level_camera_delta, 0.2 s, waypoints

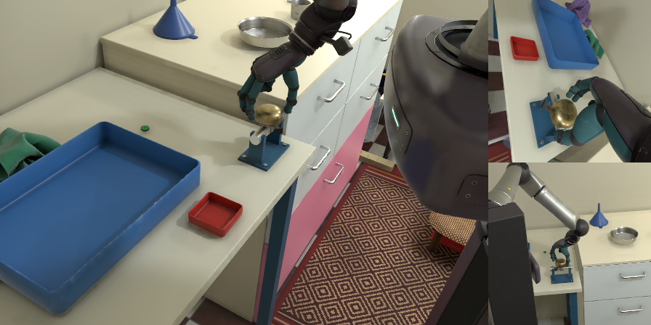R 86 485 810, 0 100 0, -96 0 -29, 65, tips 15 7 124, 24 87 125, 6 86 125, -10 40 66, -21 39 60. Camera 1373, 4 61 79, 100 -7 0

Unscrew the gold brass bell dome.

R501500499500570500499t500500500i500500500m500500500r500500500l500500500
